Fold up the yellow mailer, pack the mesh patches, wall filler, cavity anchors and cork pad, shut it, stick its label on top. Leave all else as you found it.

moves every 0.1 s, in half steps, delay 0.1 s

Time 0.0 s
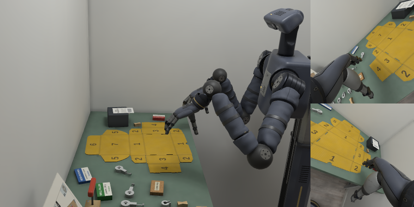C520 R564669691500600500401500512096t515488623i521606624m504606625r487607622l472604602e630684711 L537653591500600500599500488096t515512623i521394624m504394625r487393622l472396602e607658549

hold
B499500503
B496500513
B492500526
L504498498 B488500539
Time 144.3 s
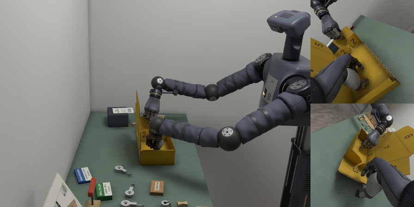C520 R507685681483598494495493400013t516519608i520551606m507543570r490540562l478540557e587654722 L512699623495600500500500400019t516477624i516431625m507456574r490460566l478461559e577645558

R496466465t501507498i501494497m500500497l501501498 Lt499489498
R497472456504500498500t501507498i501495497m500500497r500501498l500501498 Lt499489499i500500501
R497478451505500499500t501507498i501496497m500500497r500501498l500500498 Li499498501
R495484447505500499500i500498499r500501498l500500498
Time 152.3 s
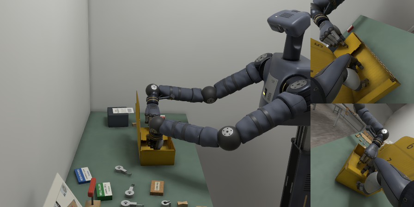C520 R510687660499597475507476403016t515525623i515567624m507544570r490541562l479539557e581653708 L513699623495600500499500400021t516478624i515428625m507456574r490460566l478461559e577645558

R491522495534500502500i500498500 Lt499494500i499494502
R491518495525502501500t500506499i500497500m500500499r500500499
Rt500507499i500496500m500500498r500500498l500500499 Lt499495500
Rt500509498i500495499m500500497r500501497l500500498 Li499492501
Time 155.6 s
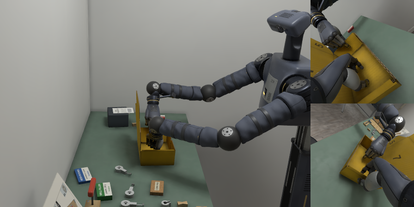C520 R510689662497600499506500400001t515537623i516561625m507545563r490543556l478542551e580651709 L513699623495600501499501400023t516480624i515427626m507456574r490460566l478461559e577645558

R491506506479500496500
R490508508468500495500
R492508509464500494500
R493508507463500496500t505526488i506466482 Li500498500
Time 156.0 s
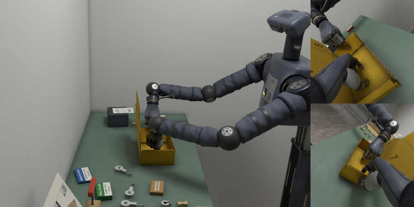C520 R510689663498599486506486401001t515538622i516562625m507545563r490543556l478542551e581652709 L512699623495600500499500400023t516479625i515427625m507456574r490460566l478461559e577644558

R491508506463500496500 Lt498496500
R491508504476498497500
R492506498505500499500t505523489i507465481 Li500499501
R493504493528500501500
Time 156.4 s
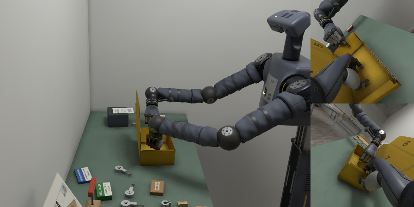C520 R510689663500593463506463407000t515539621i516562625m507545563r490543556l478542551e581653709 L512699623495600500499500400023t516479625i515427625m507456574r490460566l478461559e577644558

R493504493536500503500
R493504493536500503500 Lt498496499i500498500
R491504495536500503500
R492506498529500502500t505526488i507468483 Lt498495499
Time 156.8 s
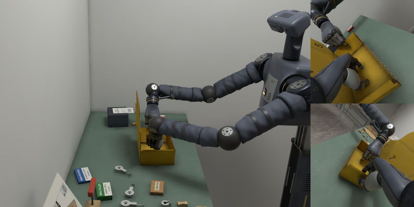C520 R510689663498599486507486401001t515537622i516561625m507545563r490543556l478542551e581653709 L513699624495600500499500400023t516480625i515427626m507456574r490460566l478461559e577645558

R491506499516502500500
R492506502
hold
hold
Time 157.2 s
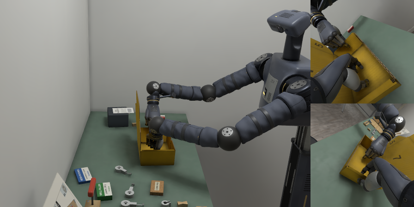C520 R510689662497600500506500400001t516536623i516560624m507545563r490543556l478542551e580651709 L513699623495600501499501400023t516479624i515426625m507456574r490460566l478461559e577645558

R491506506486500496500 Li500500501
R490508508472500497500 Lt498495501
R491508511465500495500
R491508511465500495500 Li501500500
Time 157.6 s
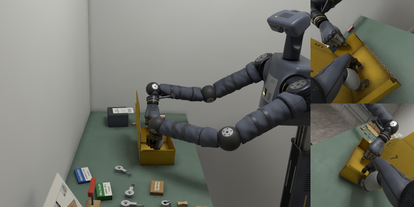C520 R510689663498599487506487401001t515536623i516560624m507545563r490543556l478542551e580652709 L513699623495600501499501400023t516480624i515427626m507456574r490460566l478461559e577645558

R490510508464500494500
R490510508464500494500
R491510506463500496500 Lt498495500
R492508505469500497500t505524489i507466482
